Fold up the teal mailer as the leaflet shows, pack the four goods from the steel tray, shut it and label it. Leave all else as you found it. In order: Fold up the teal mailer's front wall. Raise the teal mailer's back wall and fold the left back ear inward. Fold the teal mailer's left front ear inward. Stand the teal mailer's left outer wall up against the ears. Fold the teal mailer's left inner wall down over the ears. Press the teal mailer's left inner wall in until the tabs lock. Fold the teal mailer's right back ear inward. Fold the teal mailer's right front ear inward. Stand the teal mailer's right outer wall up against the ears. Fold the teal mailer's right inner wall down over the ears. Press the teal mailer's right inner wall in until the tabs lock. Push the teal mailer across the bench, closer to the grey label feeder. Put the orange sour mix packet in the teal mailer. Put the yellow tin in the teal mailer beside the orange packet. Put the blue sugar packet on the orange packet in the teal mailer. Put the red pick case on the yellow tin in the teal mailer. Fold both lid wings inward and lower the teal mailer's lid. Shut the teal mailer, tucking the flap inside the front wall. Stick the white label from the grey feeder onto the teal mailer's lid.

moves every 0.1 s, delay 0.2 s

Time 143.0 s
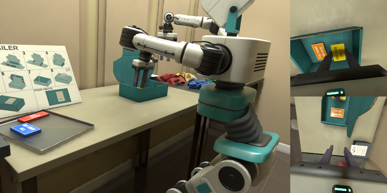C515 R537532612499600500426500567045e611473596 L498575556487599511433500426052e489502475

L500509500
hold
hold
hold
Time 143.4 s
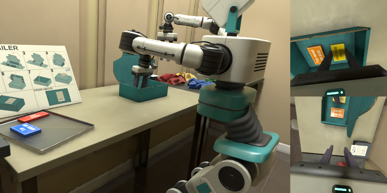C515 R537532612499600500426500567045e611473596 L498580556487599511433500426060e489504476

hold
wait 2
L501484498
L503468496
L504456493
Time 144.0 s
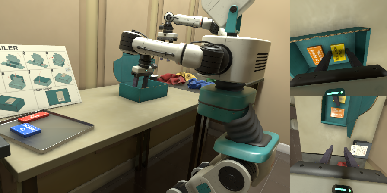C515 R537532612500600500426500567045e611473596 L498578555487599511433500426063e489503475

L502453489500498500509
L495463476499487498500
L486478462498475497500
L480489454498469496500
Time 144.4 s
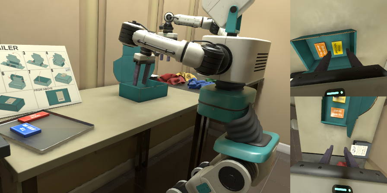C515 R537532612499600500426500567045e611473596 L499561551487598511435500424063e489496472

L477495452498468496500e491496461
L473499453500468496500e492500457
L470502455503469497500e493505451
L468504456504469498500e496507450
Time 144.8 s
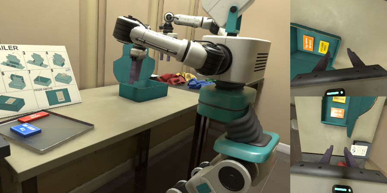C515 R537532612499600500426500567045e611473596 L490556531489599504477501403072e486493457

L467504457505468498500e500508451
L468504458505468497500
L468504457505469497500
L467504457505469498500
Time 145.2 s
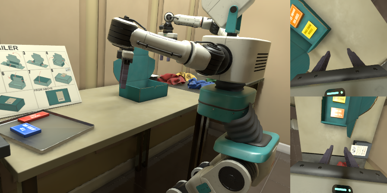C515 R537532612500600500426500567045e611473596 L475558509491599507531510405072e485497429

L467504457505469498500
L467504457504469498500
L467504457504469498500
L467504457505469498500
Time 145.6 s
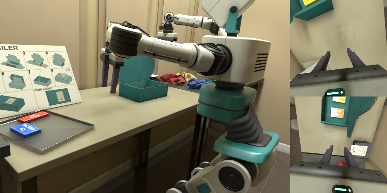C515 R537532612499600500426500567045e611473596 L461560489490599511571515432072e490503411

L467504457505469498500
L468504457505469498500
L468505458505469498500
L467504458505468498500
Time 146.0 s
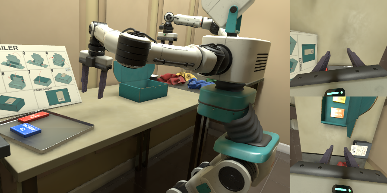C515 R537532612499600500426500567045e611473596 L448562470488598514595516474072e497508399

L467504457505468498500
L467504457505469498500
L467504457505469498500
L467504457505469498500
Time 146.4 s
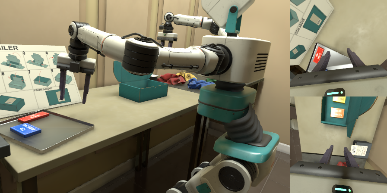C515 R537532612499600500426500567045e611473596 L434563450484598515597512523072e502511393

L467504458505469498500
L467504458505469499500
L468504459504469499500
L472504463504473498500e494496509
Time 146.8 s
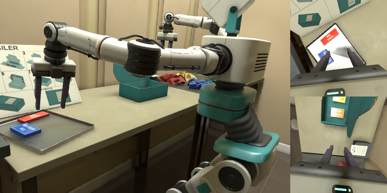C515 R537532612499600500426500567045e611473596 L420565431480597515575505566072e502511393

L477503471503479499500e494495510
L487501484501488500500e497496506
hold
L499499501
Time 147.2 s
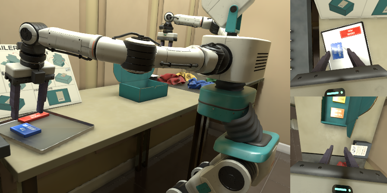C515 R537532612500600500426500567045e611473596 L411567418479597513551499586072e499509396

hold
hold
L499512499500501500500
L498525498500502500500
L498530498500502500500
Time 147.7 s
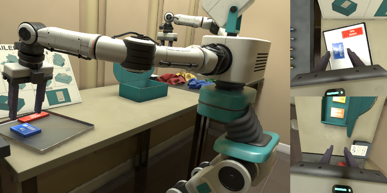C515 R537532612499600500426500567045e611473596 L411567418478597513551500586072e499510396

L499527499
L500517500
hold
hold
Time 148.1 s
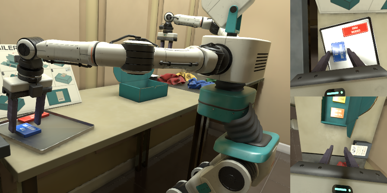C515 R537532612499600500426500567045e611473596 L410579417479597513552500585072e499511396

L500499500500500500497
hold
hold
hold
L500500500500500500497
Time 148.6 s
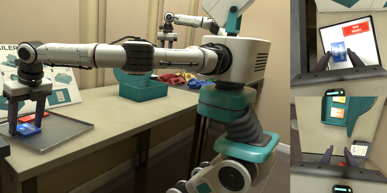C515 R537532612500600500426500567045e611473596 L410580417478597513552500585072e499511396

hold
L500500500500500500497
hold
L500500500500500500497
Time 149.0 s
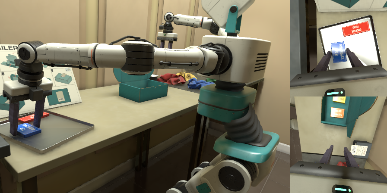C515 R537532612500600500426500567045e611473596 L410579417478597513552500585066e499511396

hold
L500500500500500500497
hold
L500500500500500500497
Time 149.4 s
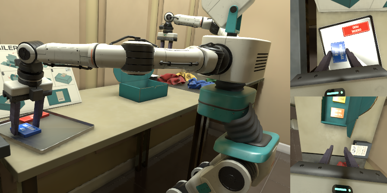C515 R537532612500600500426500567045e611473596 L410579417478597513552500585057e499511396

hold
L500499500
L500491500
L500480500
L500472500
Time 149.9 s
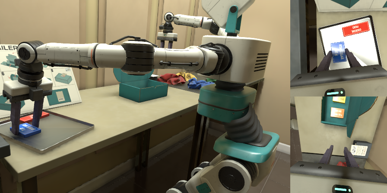C515 R537532612500600500426500567045e611473596 L410578417479597513552500585056e499511396

L500470500
L500481501
L500494500
hold
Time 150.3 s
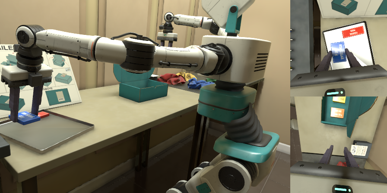C515 R537532612500600500426500567045e611473596 L410567417478597513552500585056e499509397

L500500500
L502499503
L512498517500501500500
L523496532
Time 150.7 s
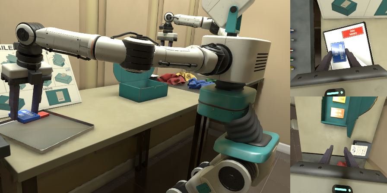C515 R537532612500600500426500567045e611473596 L410567418478597513552500585056e499509397

L529495541500501500500
L531494544500502500500
L532495544
L532495544501502500500
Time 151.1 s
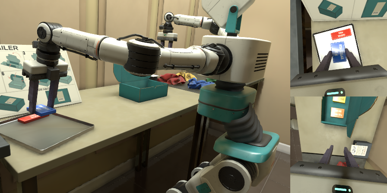C515 R537532612500600500426500567045e611473596 L421565434478597513554501584056e503511392

L531495544
L531495544500502499500
L531495545
Re500500500 L531494545501502499500e491492512
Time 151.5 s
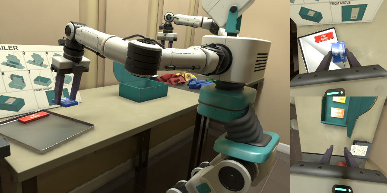C515 R537532612500600500426500567045e611473596 L434563454478597514556501583056e502511393

L532495544
L531494544500502500500
L532495544500502499500
L531494544
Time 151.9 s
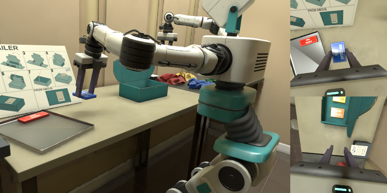C515 R537532612500600500426500567045e611473596 L448560474478597514558501581056e497507399

L531495544500502499500
L531495544e487486529
L531494544501502500500e488485534
L531494544e489487536
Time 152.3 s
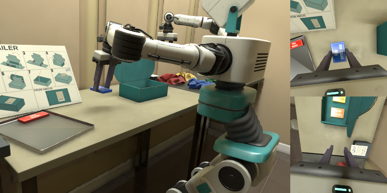C515 R537532612500600500426500567045e611473596 L461558494480597515560501580056e490502411

L532495544501502500500e491487539
L531495544500502500500e493486542
L531496544500502500500
L532498544
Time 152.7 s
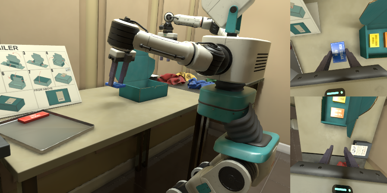C515 R537532612500600500426500567045e611473596 L474556514479597515562501579056e486496429

L532499543501502499500
L532500544
L532501544501502500500
L532500544e511492548
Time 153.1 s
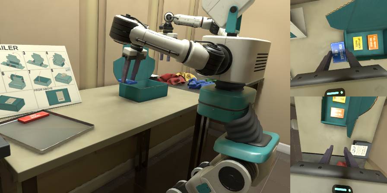C515 R537532612500600500426500567045e611473596 L488555534480597516564500577056e485493450

L532500543500501500500e515492547
L532500543500502500500
L531500544501502500500
L531502543501502500500
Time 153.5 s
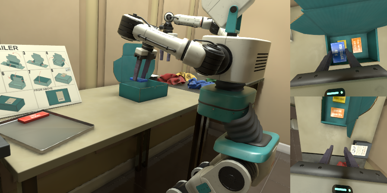C515 R537532612500600500426500567045e611473596 L501555554481597516565501576056e491490472

L527514537
L519527529501501500500
L508539517
L501544506
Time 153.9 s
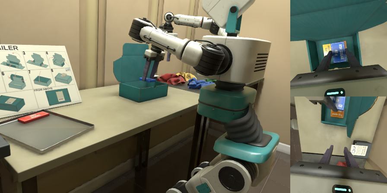C515 R537532612500600500426500567045e611473596 L512561570481597516567501574056e499493489

L499535501
L500521500501500500511
L500509500
hold
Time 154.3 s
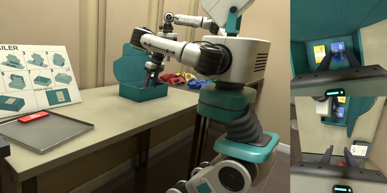C515 R537532612500600500426500567045e611473596 L513576572481597517567500574056e499500491

hold
hold
hold
hold
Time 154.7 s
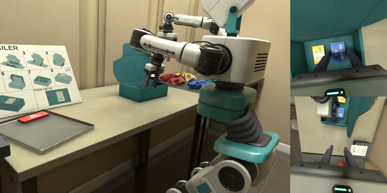C515 R537532612500600500426500567045e611473596 L513577572481597517567500574067e499501491

hold
L502484498
L503467494500501500484
L501457488499502500500
L496458481498503499500
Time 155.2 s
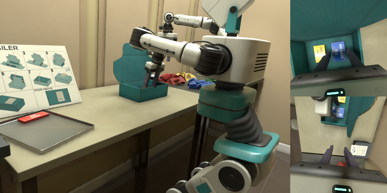C515 R537532612500600500426500567045e611473596 L513570571481597518567500574067e498497490

L485472469497507498500
L474488459495511497500e478494460
L470496455494512496500
L470498454494512496500
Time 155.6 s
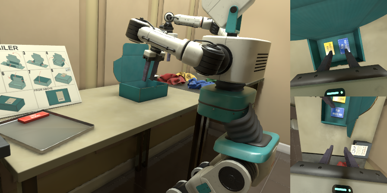C515 R537532612499600500426500567045e611473596 L508557558485598516575501566051e492491477

L470498455494512496500
L469498455494512496500
L467500457494512497500
L465502459494512498500
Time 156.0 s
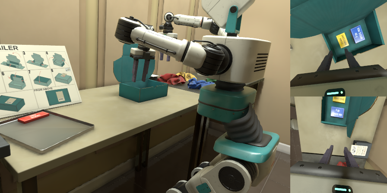C515 R537532612499600500426500567045e611473596 L495556538494599510586501551051e485494457

L463503461494512499500
L461504463493512500500
L460504464493512501500e499502480
L460504464493512501500e500501481
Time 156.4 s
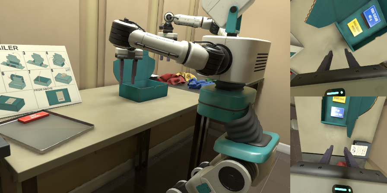C515 R537532612499600500426500567045e611473596 L479557519497600502594502535051e484497443

L460504463493511501500e500503483
L460505464493511500500e501504483
L460505464494512500500e501503485
L460504464494512501500
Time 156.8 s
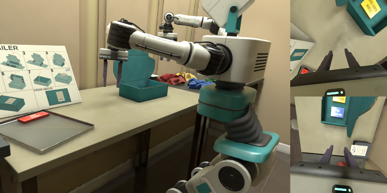C515 R537532612499600500426500567045e611473596 L462559503497600493598504517051e484499436

L460504463493512501500
L461505464493512501500
L461505464494512501500
L460505464494512501500
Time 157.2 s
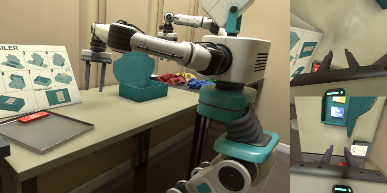C515 R537532612499600500426500567045e611473596 L447561488495599485600505501051e484500432

L460505464493512501500
L460504464493512500500
L460504464494512500500
L460505464494513501500
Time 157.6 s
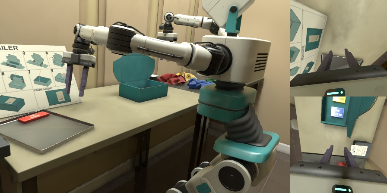C515 R537532612499600500426500567045e611473596 L428563469492597476598504480051e484502430

L460505464493513502500
L461504465493512501500
L465503469494511501500
L471503475496509501500
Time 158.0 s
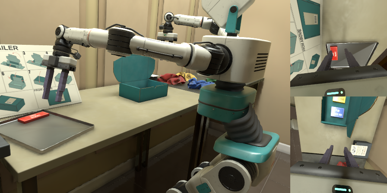C515 R537532612499600500426500567045e611473596 L411565453487594469593501462051e483504433

L483502487498505501500
L493500497
hold
L500500501
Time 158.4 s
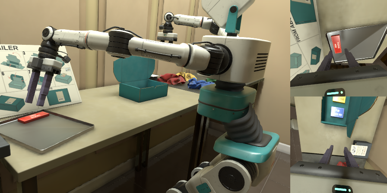C515 R537532612499600500426500567045e611473596 L404566445484593467589499455051e483505436

hold
L500502501
L501512502500501500500
L502524503
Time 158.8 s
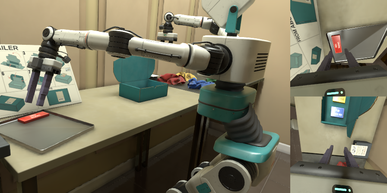C515 R537532612500600500426500567045e611473596 L403566445483593467589500455051e483505436

L501530502
L500528501
L500516500
L500505500
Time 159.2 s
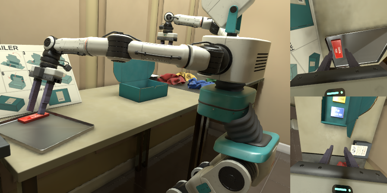C515 R537532612500600500426500567045e611473596 L404578446483593467589500454051e483510436

hold
L500500500500500500497
hold
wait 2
L500500500500500500497
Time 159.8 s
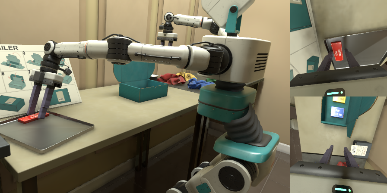C515 R537532612500600500426500567045e611473596 L404579446483593467589500454048e483510436

hold
L500500500500500500497
hold
L500500500500500500497
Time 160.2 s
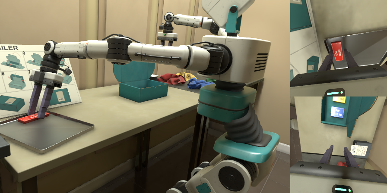C515 R537532612500600500426500567045e611473596 L404579446483593467589500454042e483510436

hold
L500500500500500500497
hold
L500498500
L500490500
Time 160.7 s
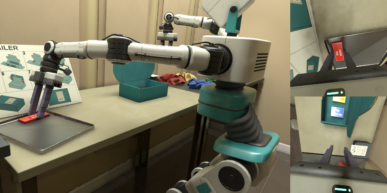C515 R537532612500600500426500567045e611473596 L404579446483593467589500454038e483510436

L500481500
L500473500
L500470500e502484501
L500480500
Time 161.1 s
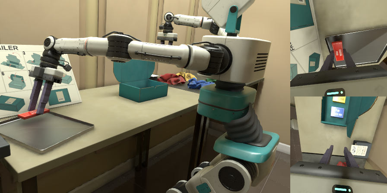C515 R537532612500600500426500567045e611473596 L404573446483593467589500454038e483508436

hold
hold
hold
L512498511500506500500
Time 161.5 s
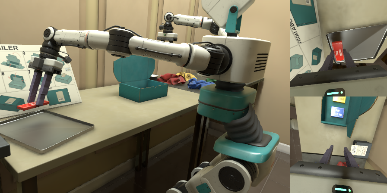C515 R537532612500600500426500567045e611473596 L404567446483593467589500454038e483504436

L524496523500512500500
L533494530500516500500
L538494534500518500500
L540494536500519500500
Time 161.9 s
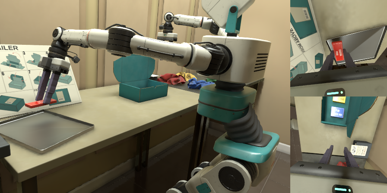C515 R537532612500600500426500567045e611473596 L412565455478593469581500441038e485502427

L540494537500520499500
L540494537500520499500
L540494537500520499500
L540494537500520499500e500494503
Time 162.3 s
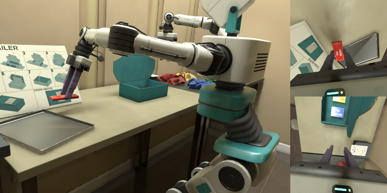C515 R537532612500600500426500567045e611473596 L429563471469592477559500420038e487501421

L540494538501519499500e500492505
L540493538501519499500
L540494537500520499500
L539494537500520499500
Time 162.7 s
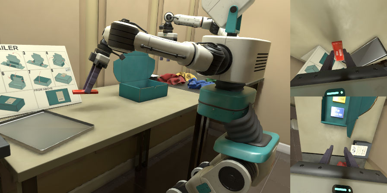C515 R537532612500600500426500567045e611473596 L446560488464592487533500406038e486499423

L539494537500519499500
L540494537500519499500
L539494537500520499500e499490522
L539495537500520499500e500489524
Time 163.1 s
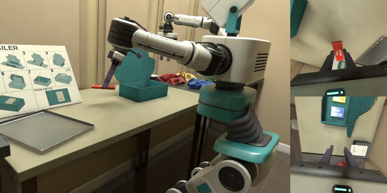C515 R537532612500600500426500567045e611473596 L463557505462593498504499400038e485496431

L538495538500519500500
L535497541500520500500
L531499544500520499500
L529500545501519499500
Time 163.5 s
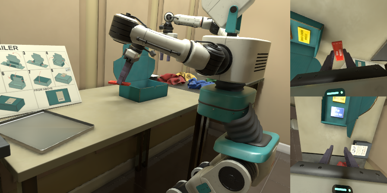C515 R537532612500600500426500567045e611473596 L478555520463593508477499403038e485493440

L529501545501519499500
L529501546501520500500e507498534
L528504544501519500500e508499532
L522519534500515500500
